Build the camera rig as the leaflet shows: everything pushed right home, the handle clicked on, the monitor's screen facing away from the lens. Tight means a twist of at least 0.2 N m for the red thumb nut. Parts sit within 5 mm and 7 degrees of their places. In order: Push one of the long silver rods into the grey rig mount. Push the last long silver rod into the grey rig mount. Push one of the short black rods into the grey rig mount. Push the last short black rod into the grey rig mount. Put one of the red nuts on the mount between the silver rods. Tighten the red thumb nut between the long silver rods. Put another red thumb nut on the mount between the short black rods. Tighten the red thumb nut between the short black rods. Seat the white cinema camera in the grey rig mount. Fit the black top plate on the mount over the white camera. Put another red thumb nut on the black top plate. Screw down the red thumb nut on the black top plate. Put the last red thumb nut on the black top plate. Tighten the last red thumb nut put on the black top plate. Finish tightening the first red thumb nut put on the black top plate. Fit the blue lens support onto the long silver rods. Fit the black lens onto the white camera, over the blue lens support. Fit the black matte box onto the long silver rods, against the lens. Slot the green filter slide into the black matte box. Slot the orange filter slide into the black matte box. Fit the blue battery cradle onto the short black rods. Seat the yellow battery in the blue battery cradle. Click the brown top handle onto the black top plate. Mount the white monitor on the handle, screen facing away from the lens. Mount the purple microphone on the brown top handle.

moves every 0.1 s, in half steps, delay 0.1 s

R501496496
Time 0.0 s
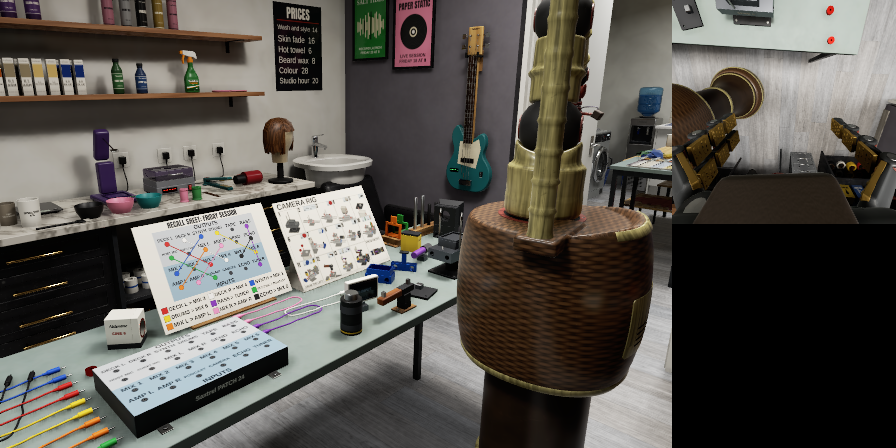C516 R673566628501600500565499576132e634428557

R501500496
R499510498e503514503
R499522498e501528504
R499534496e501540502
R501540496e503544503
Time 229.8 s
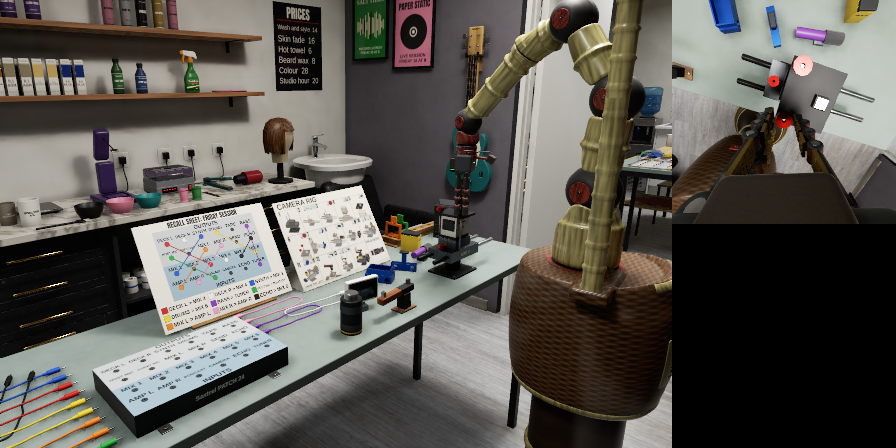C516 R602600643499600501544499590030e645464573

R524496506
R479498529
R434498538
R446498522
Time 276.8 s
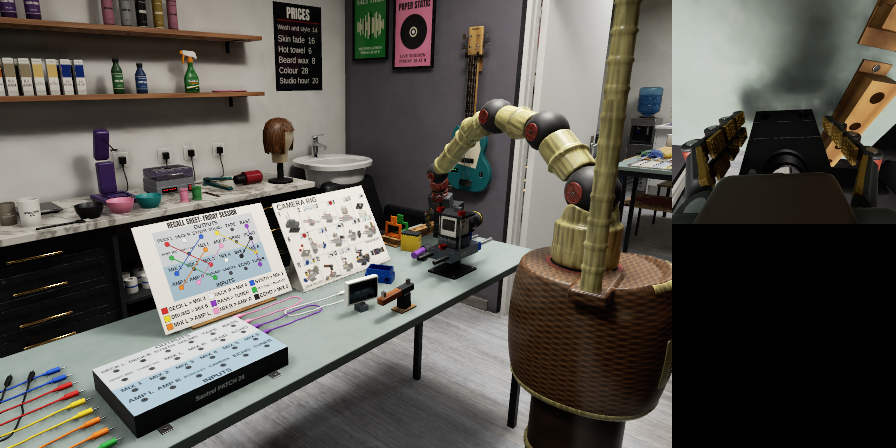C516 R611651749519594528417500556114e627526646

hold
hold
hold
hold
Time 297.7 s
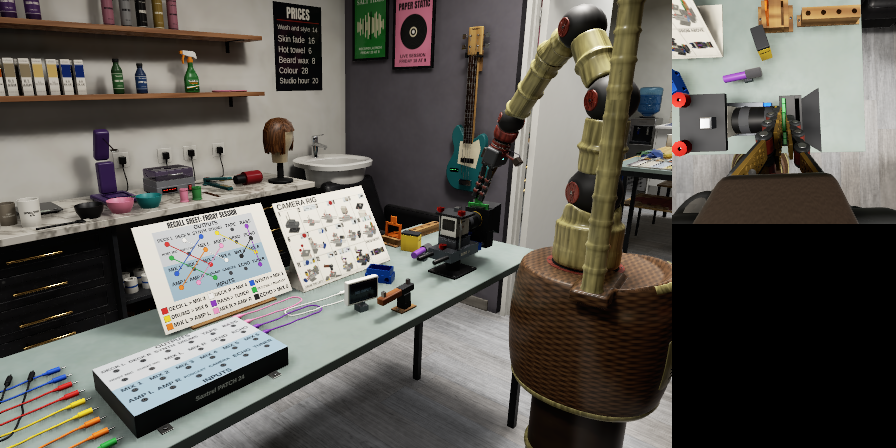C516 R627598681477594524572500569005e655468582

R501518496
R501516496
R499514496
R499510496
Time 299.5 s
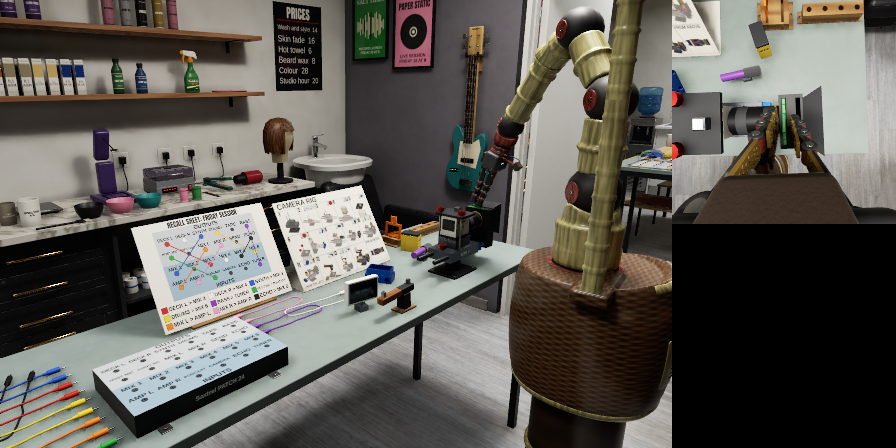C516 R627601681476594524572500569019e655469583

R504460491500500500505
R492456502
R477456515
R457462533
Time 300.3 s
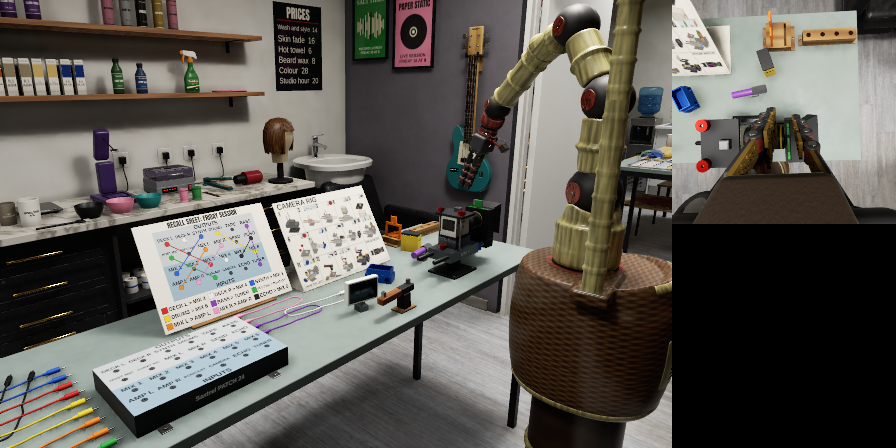C516 R615586690477594523572501569024e651467586

R423488559
R423492559501500502500
R421498560
R423504559501500504500
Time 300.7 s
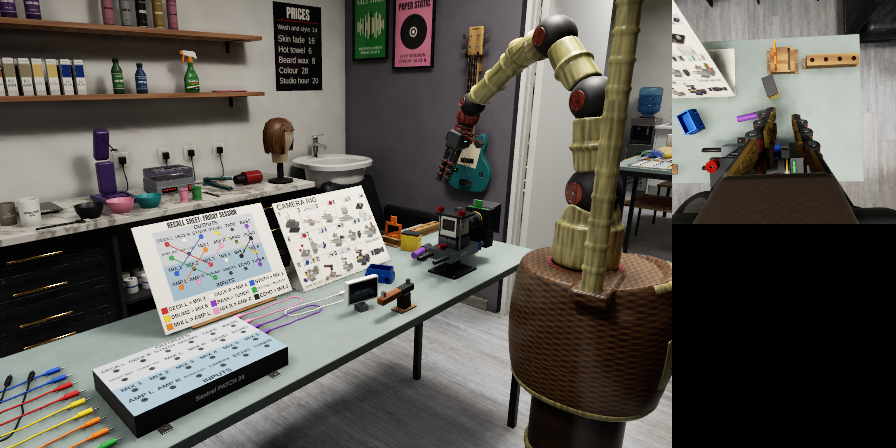C516 R598585704476594522572502569024e644473598

R429516556
R434530552
R440546546
R445560541
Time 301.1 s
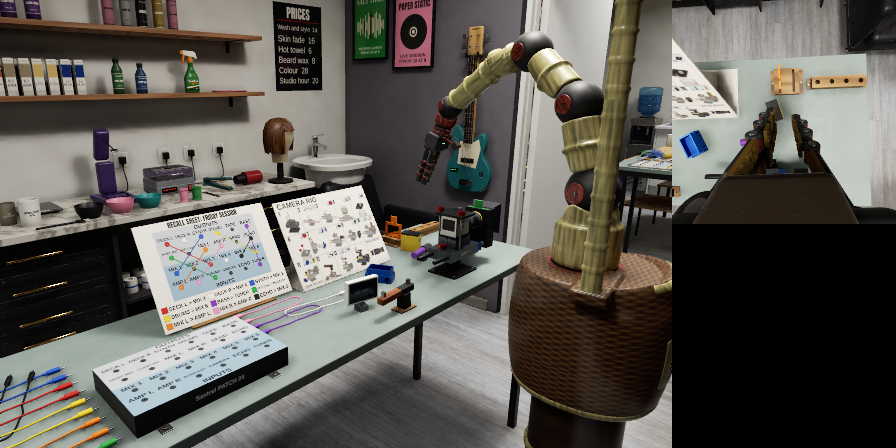C516 R581589717475594522572503569024e635481612

R449568540501502504500
R450572537
R454572536
R461568532
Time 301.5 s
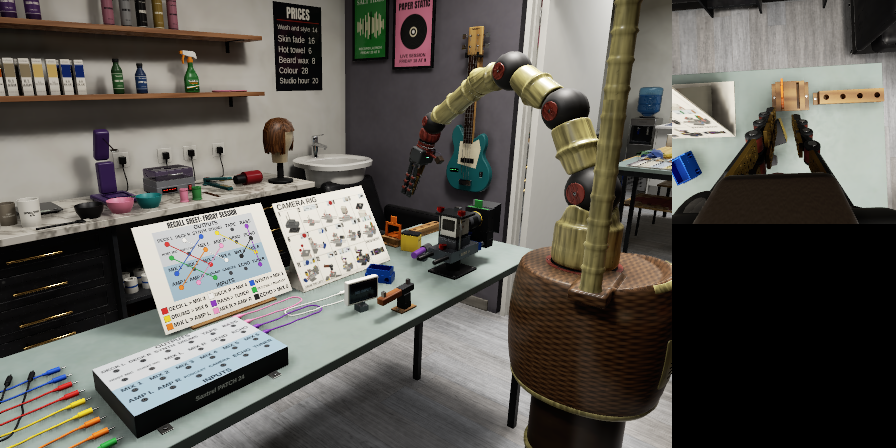C516 R569604727475594522573504569024e627494624

R468560526
R476548517
R482536511
R491522505
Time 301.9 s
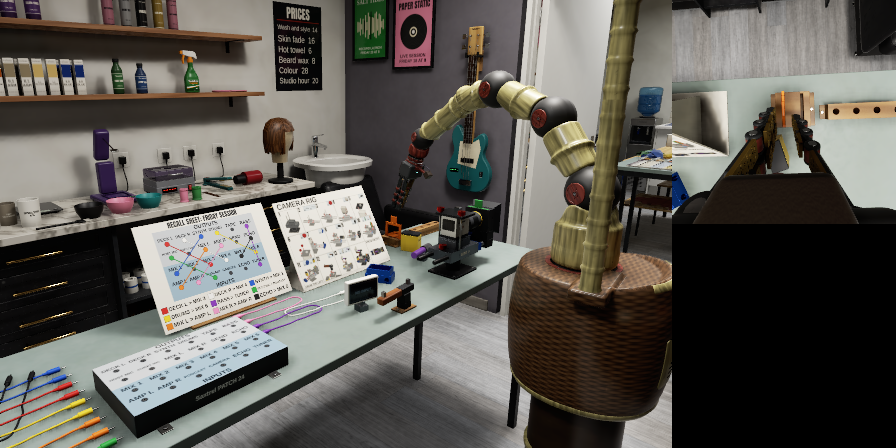C516 R562618733474594522573504569024e621506632

R496512501
R499502498501500502500
R501498498
hold
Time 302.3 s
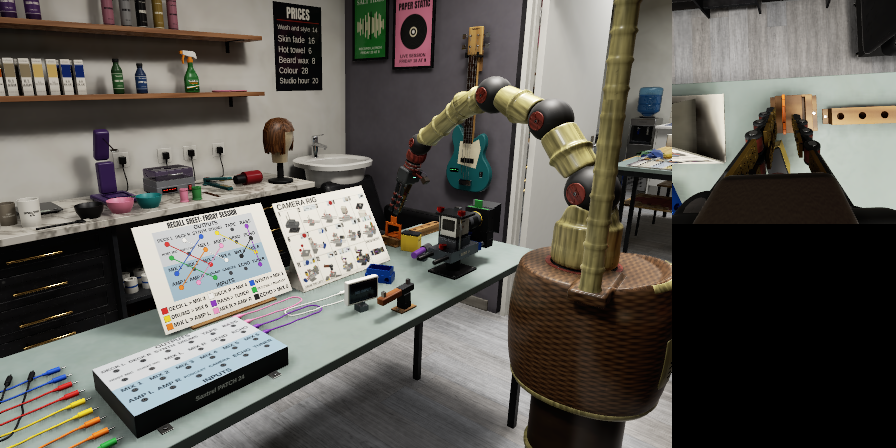C516 R560622734474594522573504569024e620509633

hold
R499502498
R496508499
R494516502
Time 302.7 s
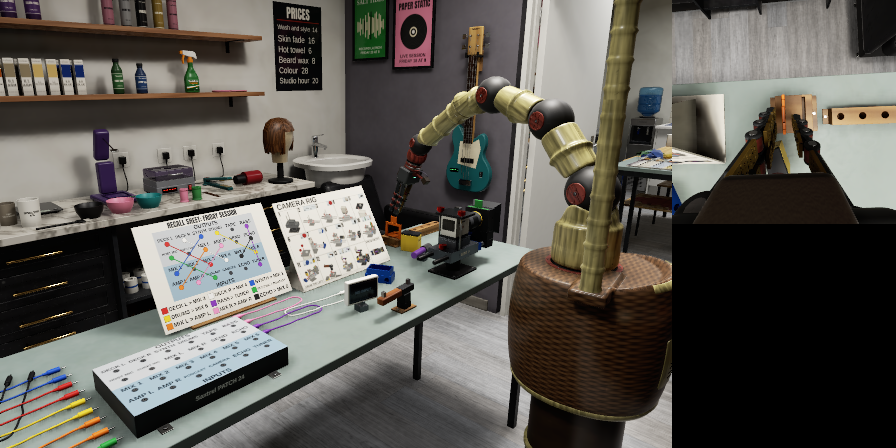C516 R560623734473594522573504569024e620509634

R493522504
R492526502
R492522502
R496512501
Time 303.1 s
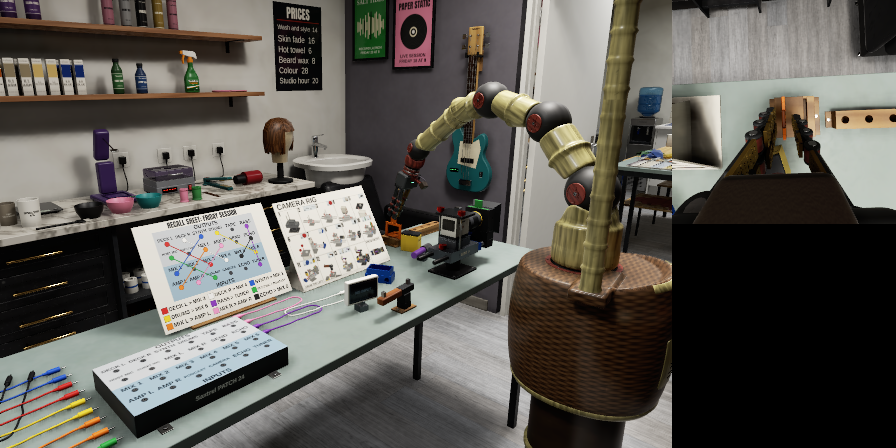C516 R558628736474594522573504569024e618513636

R499504498
hold
hold
R499496498502502501476
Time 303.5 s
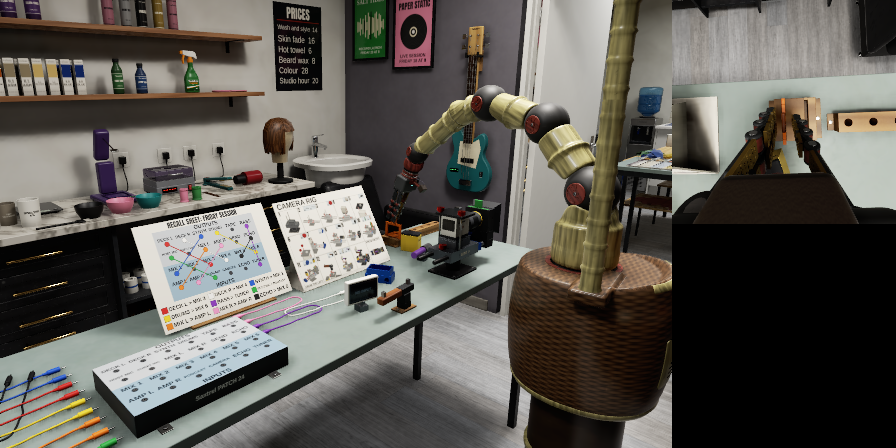C516 R558630736473594522573504569024e618515636

hold
R501496498500500500500
R501496498
hold
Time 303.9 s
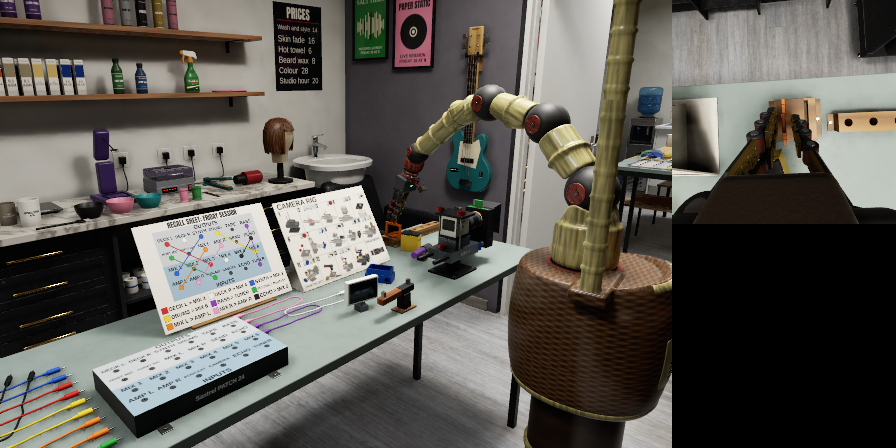C516 R558630736473594523573504568019e618515636

hold
hold
hold
hold
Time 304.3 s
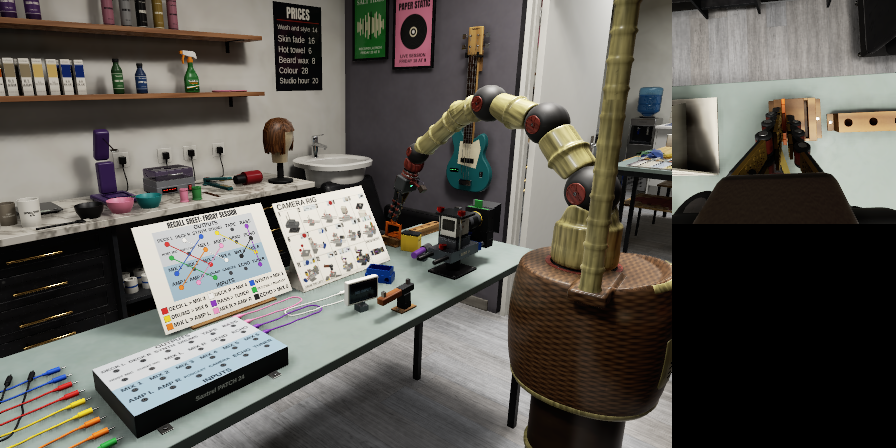C516 R558631736473594523573504568005e618515636

hold
R501488496
R501482496
R501470498
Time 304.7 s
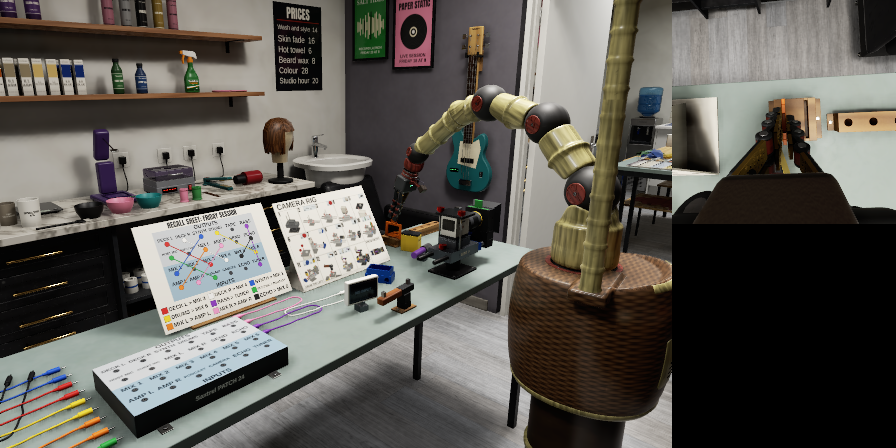C516 R558630736473594523573504568005e618515636

R501462498
R504450499
R507444496
R512432492
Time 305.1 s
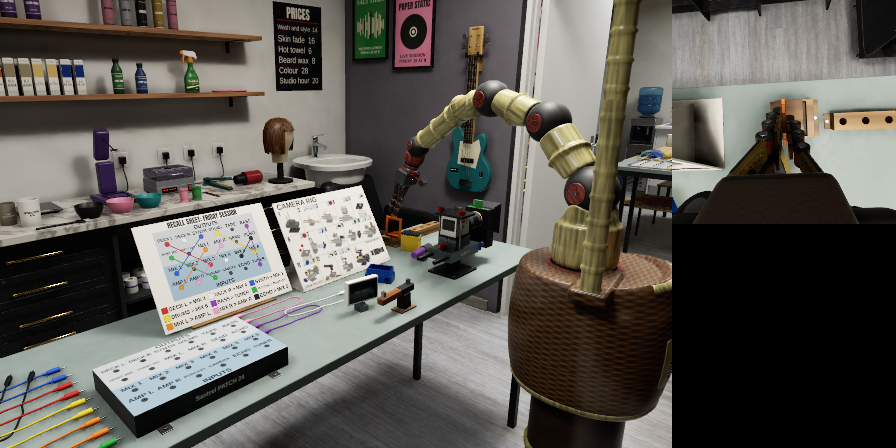C516 R558623736473594523573504568005e619511635

R520428484
R530420475
R539418468
R549420461
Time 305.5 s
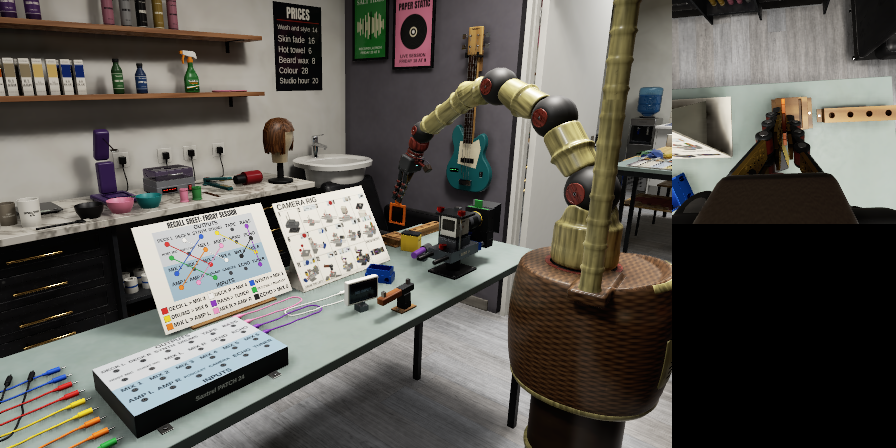C516 R562608734473593523573504568005e623501629

R558430456499498498500
R567440450
R574448446499500496500
R577454443499500496500
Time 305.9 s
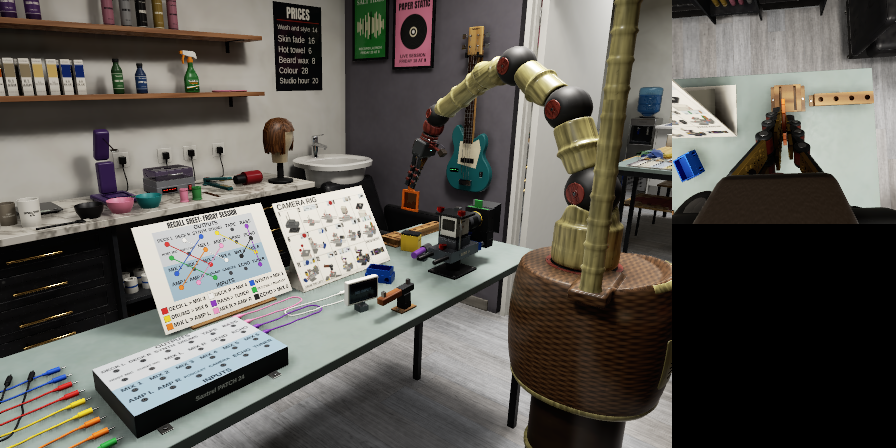C516 R575593725473593524573504569005e631487618

R579454442
R579456442499498496500
R579456442
R579456442
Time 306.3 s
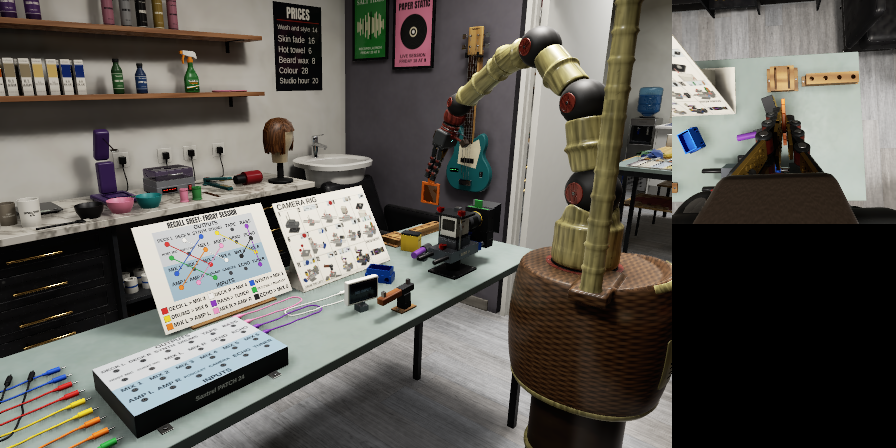C516 R592584713475594524572502569005e641476605

R579456440499500498500
R579454440
R579454440499498496500
R577454443
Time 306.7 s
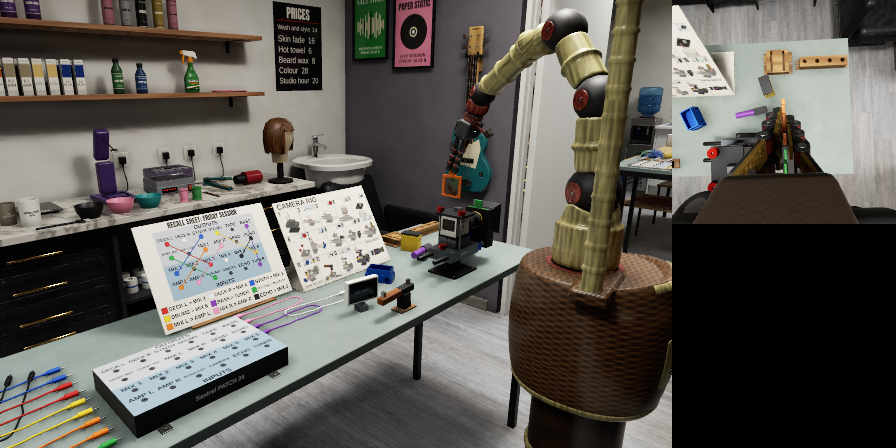C516 R609574701475594524572501569005e650468590

R574456446
R565468452
R555486459
R537510471
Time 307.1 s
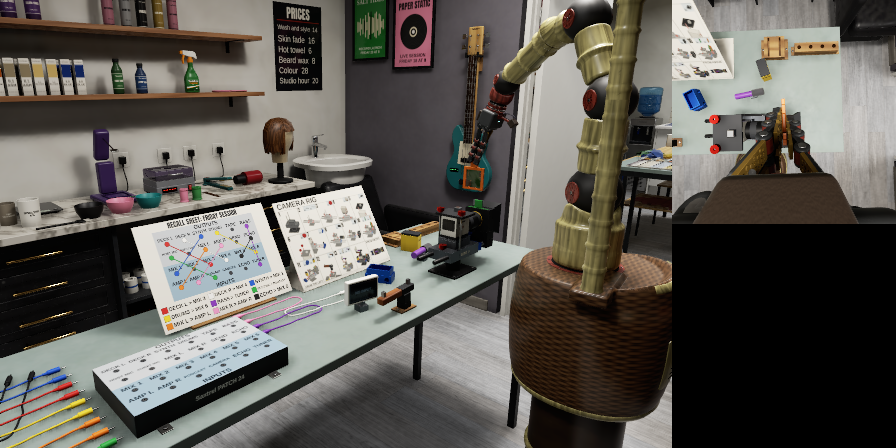C516 R625566690476594524572501570005e655463576

R524528481
R512538490
R505536495
R501526498
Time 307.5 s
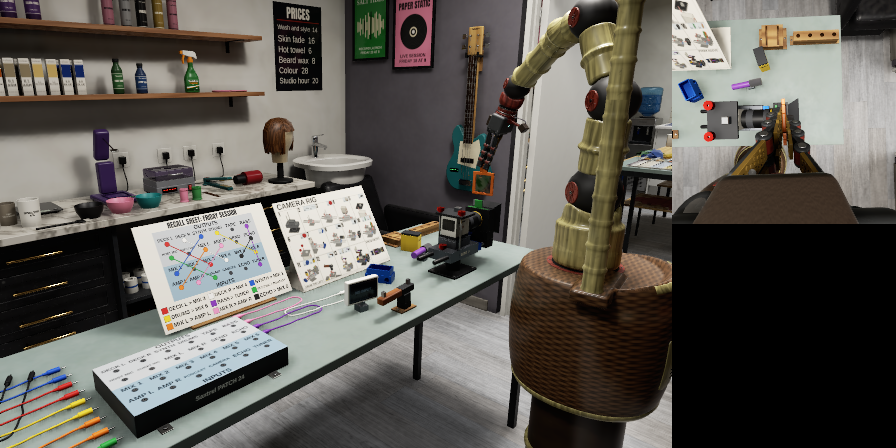C516 R631571686476594523572501570005e657463574

R501514496
R501504496
hold
hold
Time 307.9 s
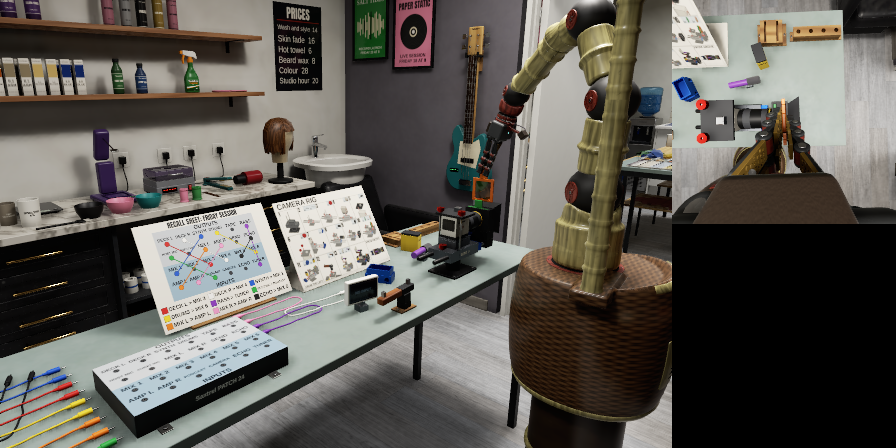C516 R631576686477594523572501570005e657464575

R499500496
R499504498502500499500
R501506498
R501508498
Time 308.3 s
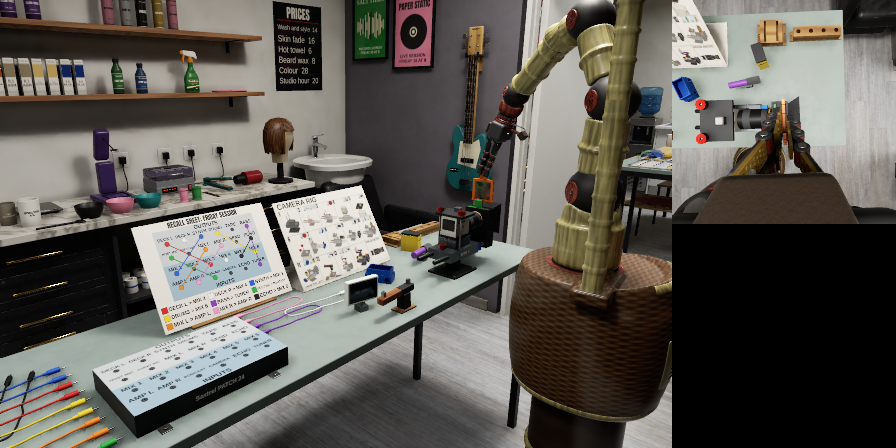C516 R631577686477594524572500570005e657464576

R501508498
R499508498
R499508496
R501508496
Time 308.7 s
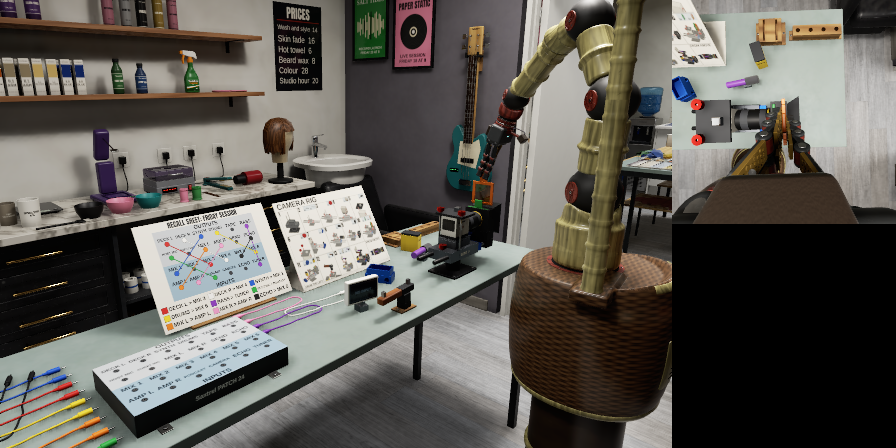C516 R631579686477594524572500570005e656464577

R501504498
R499502498
R501502498
hold
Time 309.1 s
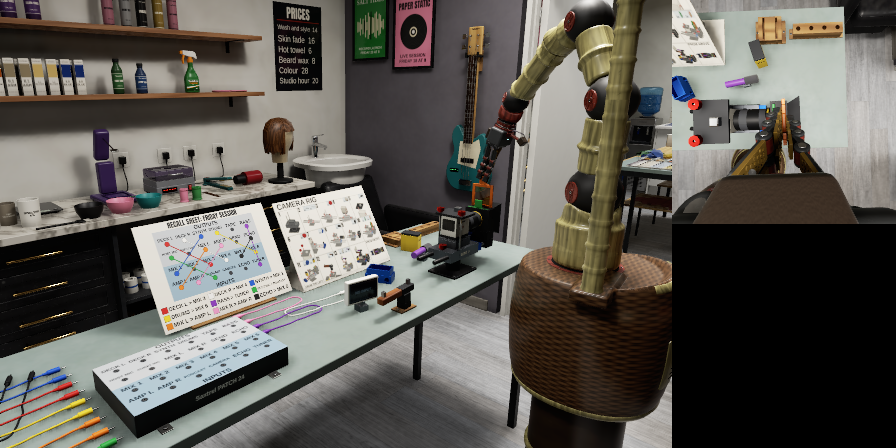C516 R631581686477594524572500570005e656465577

R503498495
hold
R499498496
R497498497
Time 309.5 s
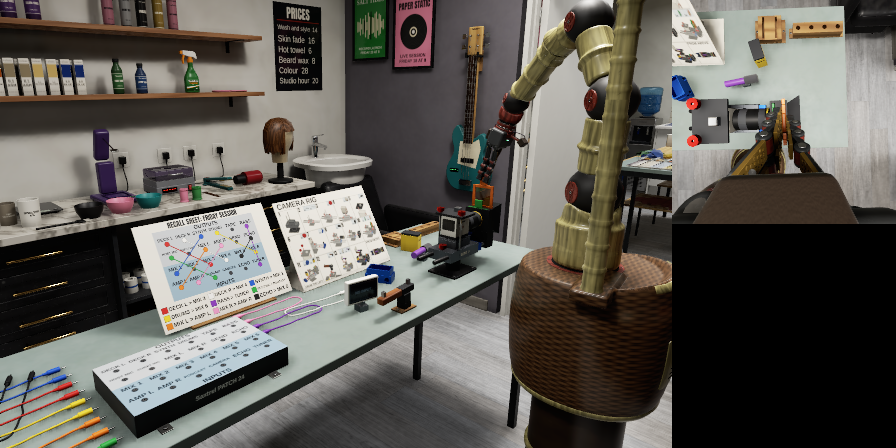C516 R631582686477594524572500570005e656465577

R498500499
hold
R499504498
R501508496
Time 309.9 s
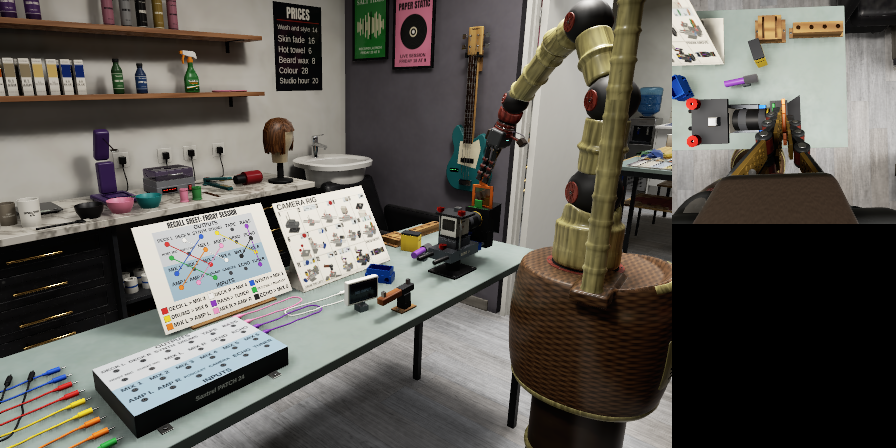C516 R631582686477594524572500570005e656465578

R501512496
R501510496
hold
hold
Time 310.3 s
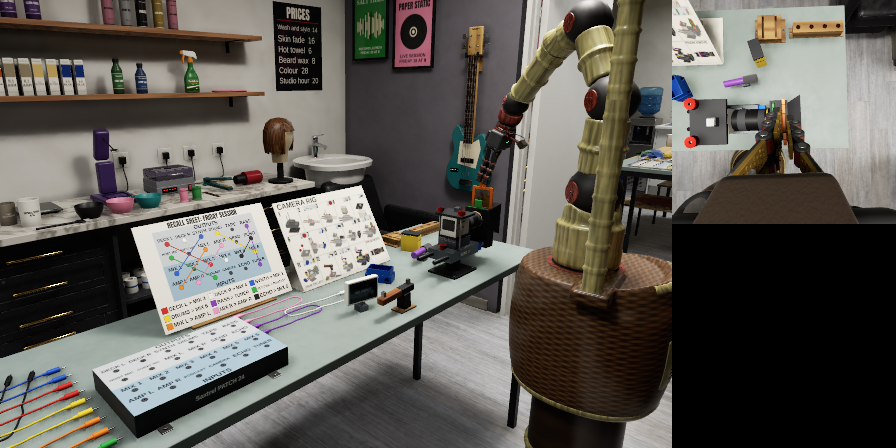C516 R631583686477594524572500570005e656465578

hold
R501510496
R501518496
R501528496
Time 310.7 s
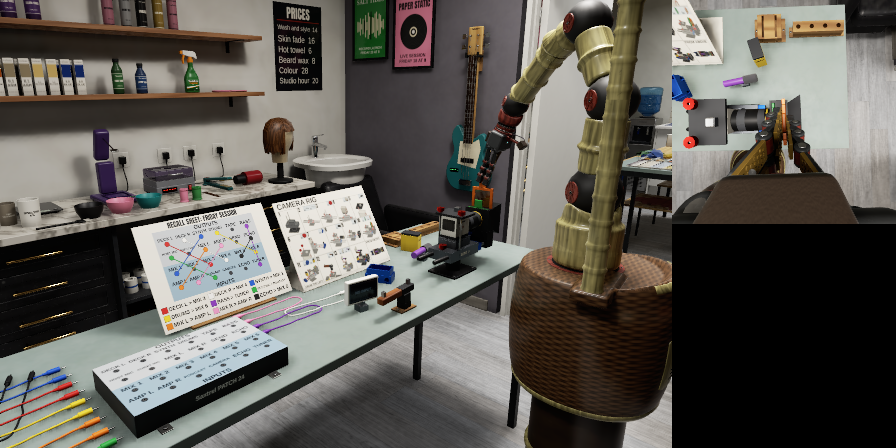C516 R631584686477594524572500570005e656466579

R501534496
R501538496
R501538496
R500538494
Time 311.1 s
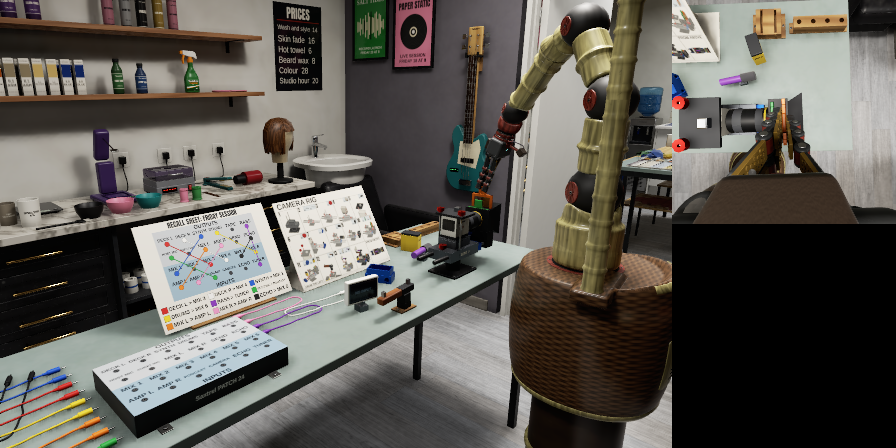C516 R631591686477594524572500570005e656467582

R500538494
R500536494
R500532494
R501526496
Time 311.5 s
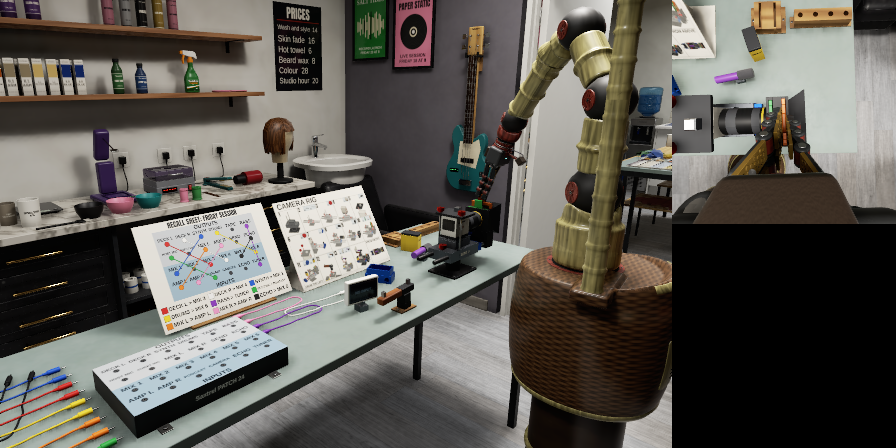C516 R631598686477594524572500570005e656469585

R501520496
R501516496
R501514496
R501512496
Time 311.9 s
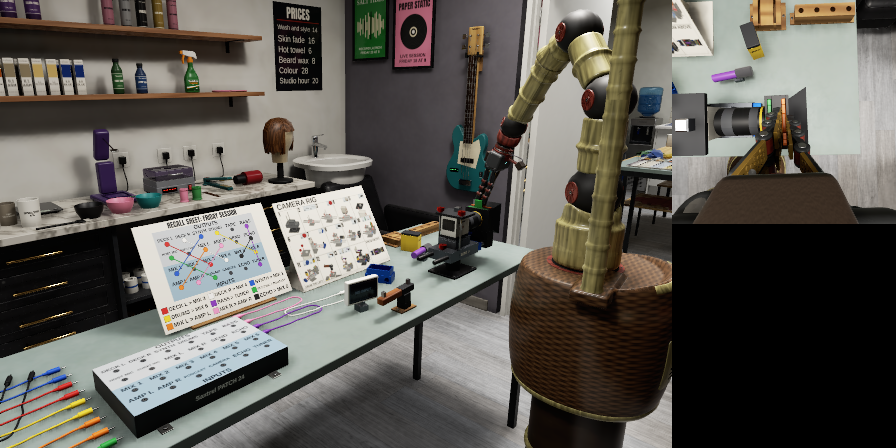C516 R631601686477594524572500570005e655470587

hold
R500510494
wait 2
R501502496499502498510
R499498496499502498507
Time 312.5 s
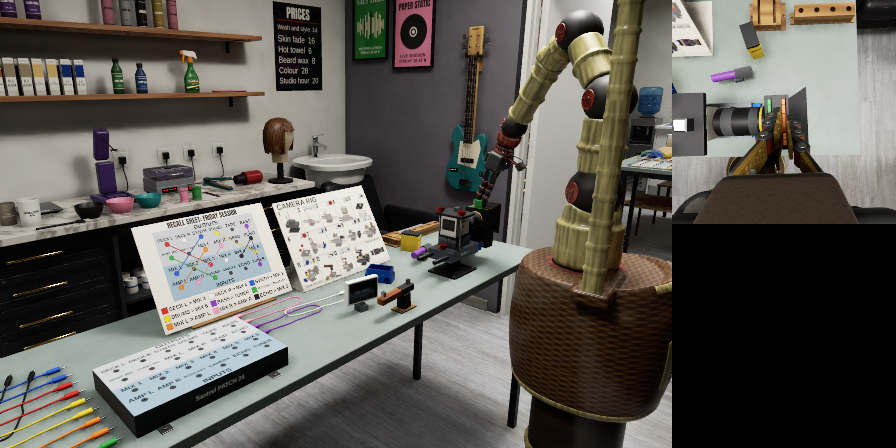C516 R631602686477594524572500570005e655470587

R499496496
R501498496500500500500
hold
hold
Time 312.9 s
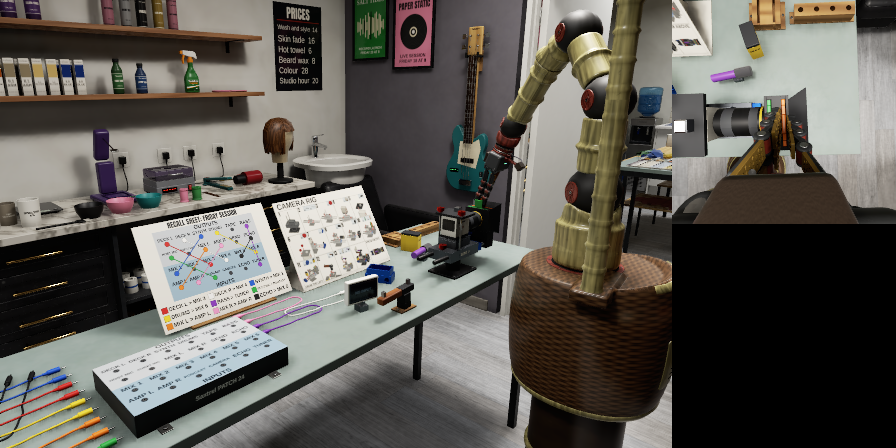C516 R631602686477594524572500569012e655470587

hold
R503488495
R504480493
R505468488
R502458485500500500540
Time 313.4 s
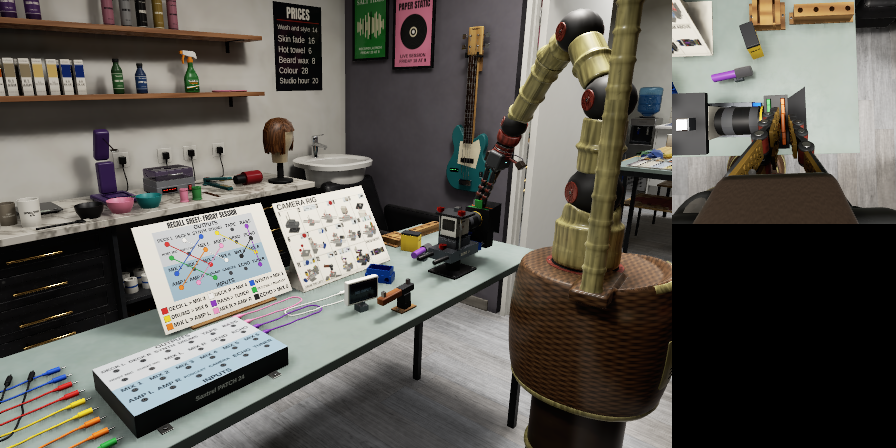C516 R631600685477594524572500569013e656469586

R488454479501500502540
R471458471500498500540
R448464465500500500540
R428470460498502501540
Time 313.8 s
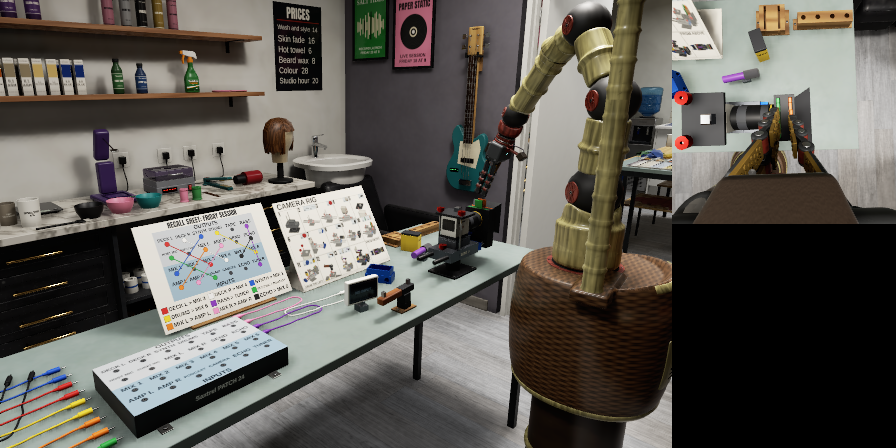C516 R627591680477594525572499570016e655466576

R415478458496506501540
R410482455494512500540
R410484455492518500540
R410488455490522503540
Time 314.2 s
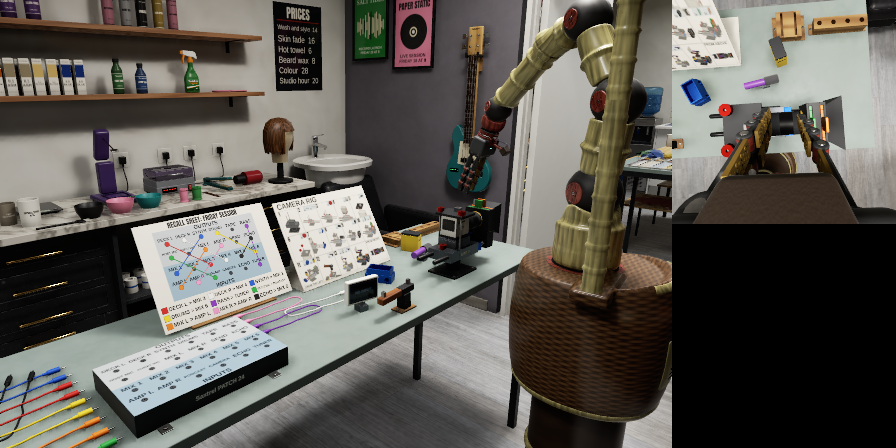C516 R611587672478595524575501566045e652464571

R408492454488524501540
R408494455488526501540
R408496455488526501540
R408498455488526501539
